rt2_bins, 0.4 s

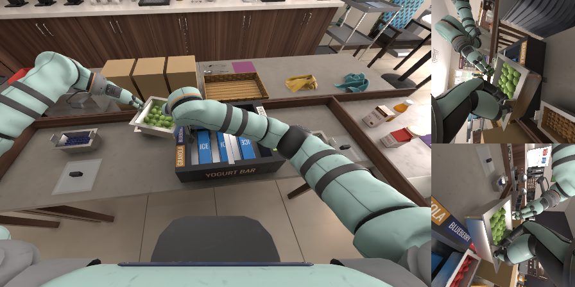R 499 130 239, 62 -17 -76, 26 97 0, 0, tips 13 33 104, 18 43 106, 4 44 105. L 543 290 238, 48 -13 -87, 26 96 0, 0, tips 14 -36 104, 20 -46 105, 7 -46 105. Base. Head 0 50. Camera 125 1 607, 56 0 -83, 0 -100 0

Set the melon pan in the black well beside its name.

0 128 127 128 128 128 128 255 128 128 128 128 128 128 128 128 128 128 127 128 128 128 128 255 128 128 128 128 128 128 128 128 128 121 54 111 128 128
